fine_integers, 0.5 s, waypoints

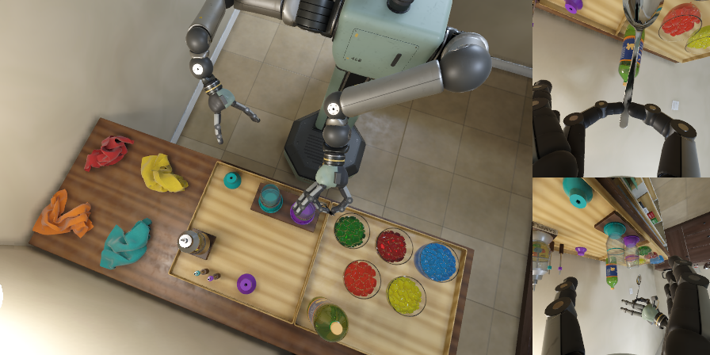R 469 -375 283, 46 65 -60, -81 58 1, 126, tips 0 -76 145, 23 74 147, 0 74 147, -23 74 147. L 670 1 374, 86 23 -46, -31 94 -11, 4, tips 0 18 129, 23 -96 134, 0 -4 131, -23 -96 134. Base. Camera 849 -122 1232, -25 -10 -96, -34 94 -1
46948,-37490,28344,-10335,20220,5255,12610,0,-7559,14486,2303,7415,14656,0,7383,14679,-2303,7435,14693,66971,94,37400,-3929,20094,899,375,0,1793,12885,2303,-9596,13418,0,-353,13105,-2303,-9588,13442,0,0,0

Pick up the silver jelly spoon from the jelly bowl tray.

46950,-37493,28358,-10427,20336,5220,12610,0,-7508,14544,2303,7357,14678,0,7373,14687,-2303,7385,14716,66570,-5630,35388,-1198,19451,1039,0,0,1436,12690,2303,-9623,13388,0,120,12825,-2303,-9648,13374,9,-4,-3
